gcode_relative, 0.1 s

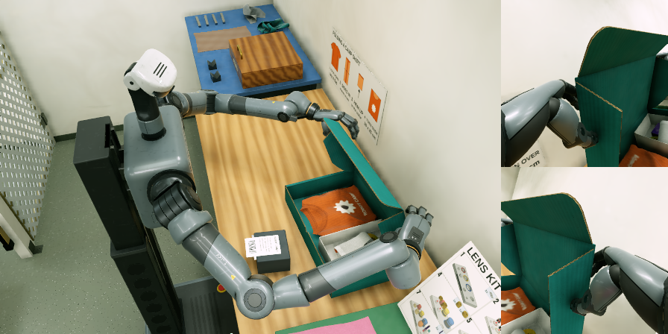R 688 -307 268, 26 64 -73, 71 38 59, 57, tips 17 10 123, 27 84 125, 6 84 125, -16 84 121. L 671 89 269, 32 -61 -72, -74 32 -59, 58, tips 16 -10 124, 27 -84 125, 6 -84 124, -16 -84 121. Base. Camera 150 -935 1214, 12 71 -69, 97 -23 -6

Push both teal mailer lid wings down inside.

T1 G91 G1 X-2.7 Y0.8 Z-1.0 A0.0 B0.0 C0.0 S56.7
T2 G91 G1 X-1.8 Y0.2 Z-0.7 A0.0 B0.0 C0.0 S54.7
